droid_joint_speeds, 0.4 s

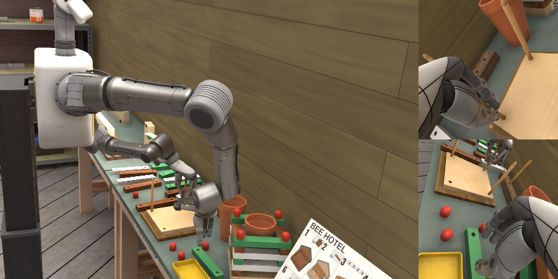R joints 84 65 -135 103 -135 -10 -151, 444 -294 114, 0 0 -100, 42 91 0, 35, tips 14 25 134, 25 76 135, 6 76 135, -11 77 131. L joints 13 27 -49 113 9 -65 30, 509 84 84, 2 0 -100, -87 50 -2, 0, tips 17 -41 135, 25 -54 135, 6 -57 135, -11 -52 132. Torso joints 894. Camera -37 -1546 926, 34 88 -33, 94 -34 7

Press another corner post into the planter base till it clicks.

[-0.01, 0.03, 0.02, 0.03, 0.00, 0.02, -0.02, 0.66, 0.000, 0.000, 0.000, 0.000, 0.000, 0.000, 0.000, 0.000, 0.000, 0.000, 0.000, 0.000, 0.01, 0.02, 0.01, 0.12, 0.01, -0.11, 0.01, 1.00, -0.002, 0.031, 0.009, 0.003, -0.010, 0.001, 0.000, -0.008, 0.002, 0.000, 0.000, 0.000, 0.000]
